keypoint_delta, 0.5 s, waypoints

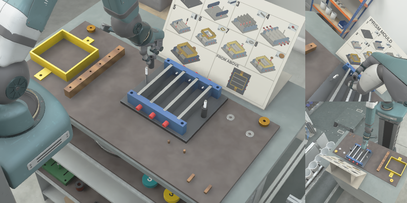R -5 924 1003, 1 100 -1, 63 0 78, 4, tips 15 34 124, 16 60 125, 6 45 63. Base. Camera 1079, 0 74 67, 100 0 0

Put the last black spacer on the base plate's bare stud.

R485514531504500504497500498t501511496i502489496m500500500 B500499500
